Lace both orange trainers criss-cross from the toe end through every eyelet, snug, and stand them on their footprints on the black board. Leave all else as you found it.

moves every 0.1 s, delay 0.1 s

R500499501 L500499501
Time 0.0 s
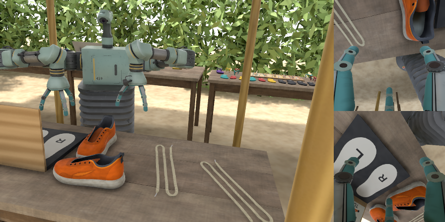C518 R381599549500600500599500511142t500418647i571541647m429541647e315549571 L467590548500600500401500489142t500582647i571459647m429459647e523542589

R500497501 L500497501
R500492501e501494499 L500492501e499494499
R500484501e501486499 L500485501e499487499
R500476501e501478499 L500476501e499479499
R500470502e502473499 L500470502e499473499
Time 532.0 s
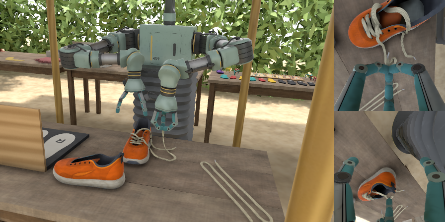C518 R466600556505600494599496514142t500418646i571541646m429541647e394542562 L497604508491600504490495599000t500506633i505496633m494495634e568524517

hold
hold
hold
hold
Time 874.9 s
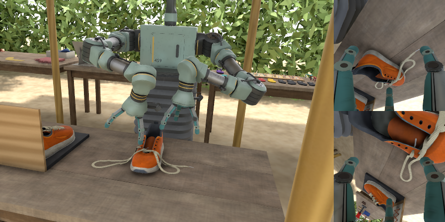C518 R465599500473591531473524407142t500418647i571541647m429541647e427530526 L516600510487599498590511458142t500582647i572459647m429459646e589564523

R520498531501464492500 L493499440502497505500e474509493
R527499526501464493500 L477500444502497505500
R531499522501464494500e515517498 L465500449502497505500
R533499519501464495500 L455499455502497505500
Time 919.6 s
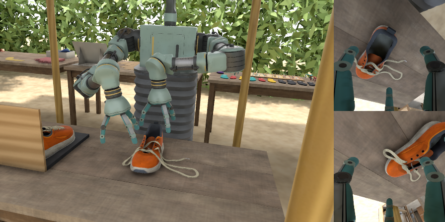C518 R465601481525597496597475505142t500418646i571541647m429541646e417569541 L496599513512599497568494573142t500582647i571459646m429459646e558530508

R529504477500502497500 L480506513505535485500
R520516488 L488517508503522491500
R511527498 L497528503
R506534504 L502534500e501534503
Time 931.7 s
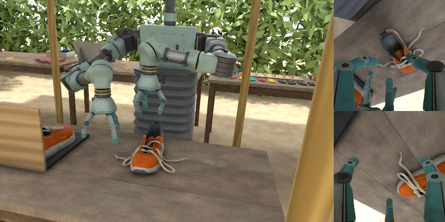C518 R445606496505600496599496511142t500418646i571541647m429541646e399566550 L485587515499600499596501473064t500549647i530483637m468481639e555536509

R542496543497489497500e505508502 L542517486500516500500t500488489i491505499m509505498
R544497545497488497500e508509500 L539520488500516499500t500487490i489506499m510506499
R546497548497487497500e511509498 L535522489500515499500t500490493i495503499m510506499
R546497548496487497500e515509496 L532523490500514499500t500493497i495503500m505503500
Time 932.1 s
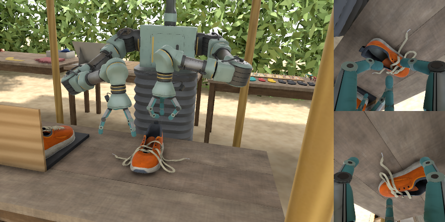C518 R459605509509599493597493523142t500418646i571541647m429541646e400569551 L499592509499600500589501455036t500533636i519489633m480488633e569544511

R535509537497490498500e515518503 L529524491500513500500t500495499i497502500m504502500
R520525522e514530513 L527524491500513500500t500496500m502501500
R507533508e511535520 L524523493500512500500t500496500
R501530502 L522522493500511499500t500493500
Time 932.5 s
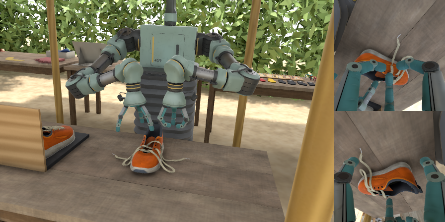C518 R472608522512599490593492536142t500418646i571541647m429541646e404574552 L510601505499600500581501441021t500524633i514492633m486492633e579553515

R500524500 L519521494500510499500
R499521501 L518520495500510500500t500495500
R500521501 L516519496500509500500t500499499i498501499m502501499
R500521501m500499500 L515518496500508500500t500498498i495503497m505503497
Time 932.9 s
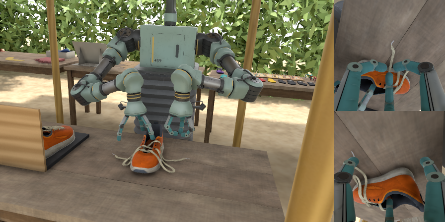C518 R473617522512599491593492536142t500418646i571541647m429542646e407583558 L517608503500600501573501431016t500517633i513493632m487492633e584560519

R500517501 L513516496499507500500t500499500i499500500m501501500
R499512500 L512515496499507500500t500498500i498501499m502501499
R500507501 L510513497500507500500t500499502i503498502m497499502
Rm500498501 L509512498500506500500t500499501
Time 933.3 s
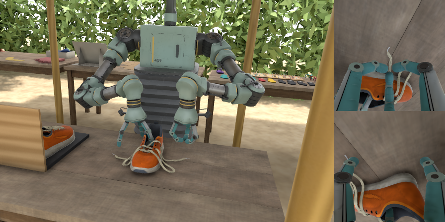C518 R472624522512599491593492536142t500418646i571541647m429542646e408588562 L521615501500600500566501425011t500516632i511494631m489494631e587566523

R500502501 L508510498500505500500m498499501
L507509498500504500500
R500501500m500498501 L506508499500504500500
R500501501 L505506499
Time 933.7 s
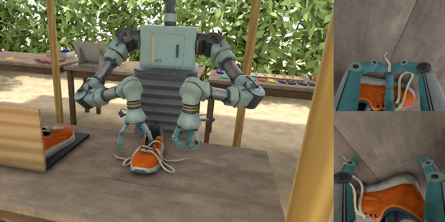C518 R473625522512599490593492536142t500418646i571541647m429542647e409589563 L524619500500600501561501421014t500515633i513492633m487493633e589569526

R500501501 L504504500499502500500
R500502501m500497500 L503503500500502500500
hold
R500502500 L501501500
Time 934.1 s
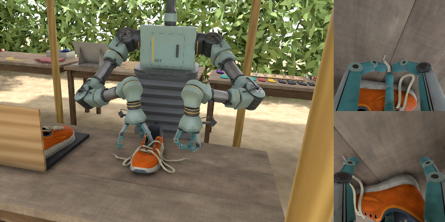C518 R473625522513599490593492536142t500418646i571541647m429542647e409589563 L526621499500600501558501419014t500515633i513492633m487493633e590570527

R499502500
hold
Rm501497501
hold
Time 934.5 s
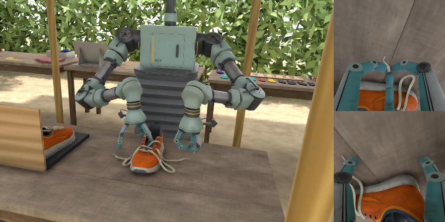C518 R473626522513599490593492536142t500418646i571541647m428542646e409590564 L526622499500600501558501418014t500515633i513492633m487493633e590571527

R500501501
Rm502496502
hold
hold
L499499500
Rm503496502
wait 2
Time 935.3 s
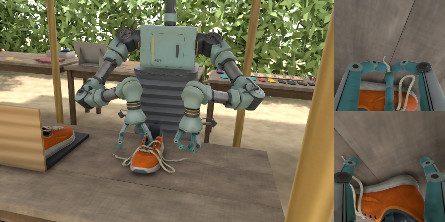C518 R473626522513599490593491536142t500418646i571541647m428541646e409590564 L526622499500600501558501418014t500515633i513492633m487493633e590571527

L485498502499493500500
L472498504499487500500
L472498504500488500500
L483499502500493500500
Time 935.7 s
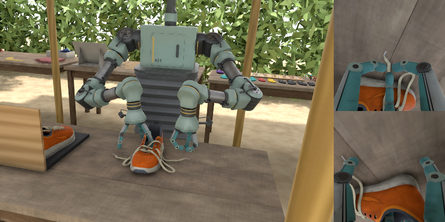C518 R473626522513599489593492536142t500418646i571541647m428541647e409590564 L521621499499600500564500424014t500515633i513492633m487493633e587571526

Rm503496502 L495499501
L500499501500499500500
Rm504495502
hold
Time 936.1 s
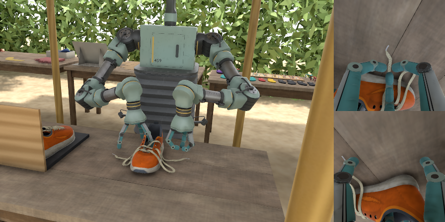C518 R473626522513599489593491536142t500418646i571541647m428541647e409590564 L518622500500600501567501426014t500515633i513492633m487493633e583570524

L500502501500501500500
L499517501500506500500e495517509
Re504503500 L498533502500511500500e491528516
L499534502500510500500e491528516
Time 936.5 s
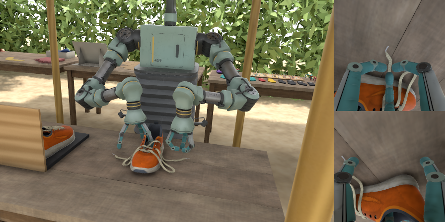C518 R473626522513599489593491536142t500418646i571541647m429541646e409590564 L518624500500600501565501424014t500515633i513492633m487493633e583571525

L500524502
L500512501
L500508501
hold
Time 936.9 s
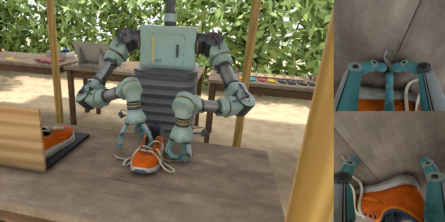C518 R473626522513599490593491536142t500418646i571541647m429541646e410590564 L518633500500600501559501420014t500515633i513492633m487493633e581579530

hold
hold
Rm504496502 L500499501t500496500i496502500m504502500
Lt500495500i495503500
Lt500495500m504502500
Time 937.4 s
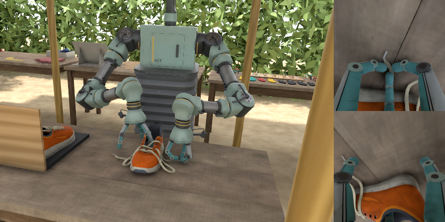C518 R473626522513599490593491536142t500418646i571541647m429541646e410590564 L518634500500600501559501420012t500514633i513493633m488493633e581580530

Lt500495500i495503500m504502500
Lt500495500i495503500m504502500
L500500501t500495500i495503500m504502500
Lt500494500i495503499m504503500
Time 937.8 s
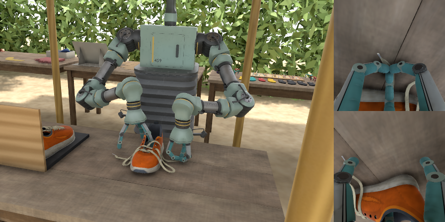C518 R473626522513599490593491536142t500418646i571541647m429541646e410590564 L518634500500600501559501420000t500508633i507496634m493496633e581580530

Lt500496499m505503500
Rm505495502 L500501501t500499498i498502498m505503499
L500501501t500495496i494504495m504503496
Lt500492495i491505493m507504494
Li491506493
L500499501i491506493
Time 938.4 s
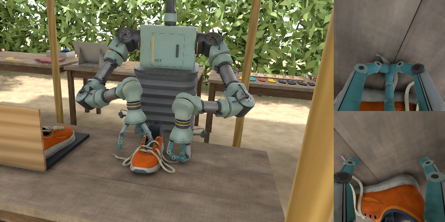C518 R473626522513599490593491536142t500418646i571541647m429541646e410590564 L518634500500600501559501420000t500506634i506495635m494496634e581580530

hold
L500500501
Lt500493495
hold
Rm504496503
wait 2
L500487500500495500500
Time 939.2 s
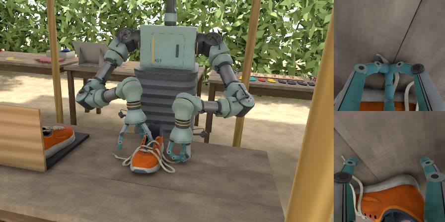C518 R473626522513599490593491536142t500418646i571541647m429541647e410590564 L518634500500600501559501420000t500506635i506495635m495496634e581580530

L499474497500489500500
Rm505496502 L497458488500484500500
L494449481500482500500
L492443473500482500500
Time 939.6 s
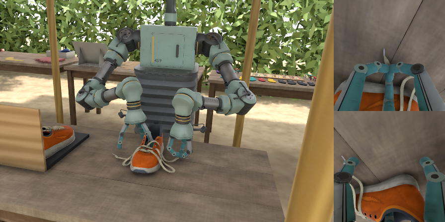C518 R473626522513599489593491536142t500418646i571541647m429541647e410590564 L517627499500600500567501426000t500506635i506495635m494496634e582575527

L491440470500482500500e485454471
L490439467500482500500e483453473
L491439467500482499500e482452476
L495439469500482500500e484450479
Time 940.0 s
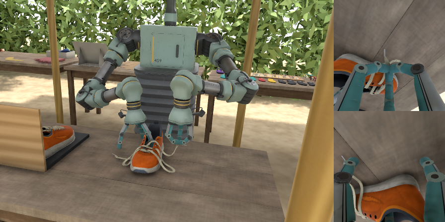C518 R473626522513599489593491536142t500418646i571541647m429541647e410590564 L514608489500600500581500442000t500506635i506495635m494496634e578560517

Rm504495502 L501438472500482500500e491449484
L512438476500482500500e500450489
L523439481500483500500
L531440484500483500500
